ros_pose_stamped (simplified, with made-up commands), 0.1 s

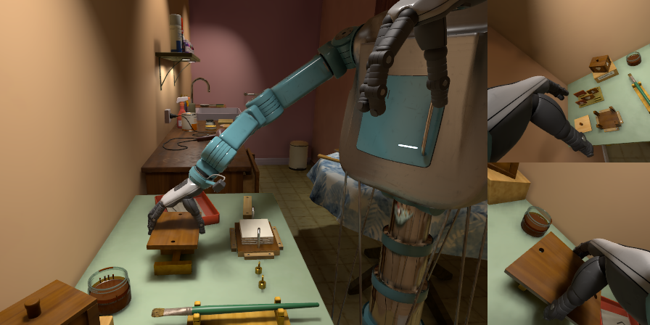R 573 -239 892, 1 0 -100, 92 -40 1, 96, tips 16 -14 122, 21 112 120, 4 109 124. L 445 247 1253, 0 0 -100, -100 0 0, 96, tips 15 12 123, 21 -106 124, 4 -106 125. Base. Camera 766 469 1279, -46 -85 -28, -88 47 1
right_pose: {position: {x: 0.5732, y: -0.2392, z: 0.8923}, orientation: {x: 0.836, y: 0.548, z: 0.003, w: 0.002}}
right_gripper: {position: 0.0960}
right_thumb: {thumb_x: 0.0157, thumb_y: -0.0138, thumb_z: 0.1215}
right_index: {index_x: 0.0212, index_y: 0.1116, index_z: 0.1203}
right_middle: {middle_x: 0.0040, middle_y: 0.1094, middle_z: 0.1244}
left_pose: {position: {x: 0.4449, y: 0.2468, z: 1.2535}, orientation: {x: 0.707, y: -0.707, z: -0.001, w: 0.001}}
left_gripper: {position: 0.0960}
left_thumb: {thumb_x: 0.0152, thumb_y: 0.0120, thumb_z: 0.1231}
left_index: {index_x: 0.0212, index_y: -0.1057, index_z: 0.1242}
left_middle: {middle_x: 0.0041, middle_y: -0.1062, middle_z: 0.1253}
base: {forward: 0.0000, left: 0.0000, turn_left: 0.000}

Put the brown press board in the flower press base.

right_pose: {position: {x: 0.5332, y: -0.2401, z: 0.9173}, orientation: {x: 0.836, y: 0.548, z: 0.001, w: 0.001}}
right_gripper: {position: 0.0941}
right_thumb: {thumb_x: 0.0137, thumb_y: 0.0041, thumb_z: 0.1245}
right_index: {index_x: 0.0209, index_y: 0.0989, index_z: 0.1243}
right_middle: {middle_x: 0.0041, middle_y: 0.0980, middle_z: 0.1262}
left_pose: {position: {x: 0.4444, y: 0.2467, z: 1.2534}, orientation: {x: 0.707, y: -0.707, z: -0.001, w: 0.001}}
